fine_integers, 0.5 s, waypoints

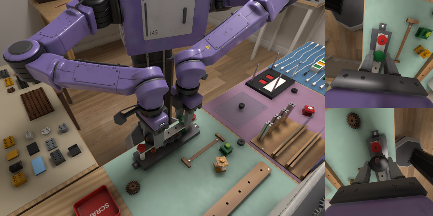R 463 -166 898, 1 0 -100, -94 -33 -1, 50. L 419 -44 899, 0 0 -100, 94 33 0, 32. Base. Camera 829 -254 1404, -67 22 -71, 31 95 0
46292,-16586,89848,-25586,18150,-46,4977,41916,-4414,89894,18165,25578,-45,3178,0,0,0

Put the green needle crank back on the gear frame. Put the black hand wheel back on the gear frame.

46367,-16691,88637,-25597,18161,-10,3994,42008,-4311,88684,18202,25595,-31,2195,-6,-1,2
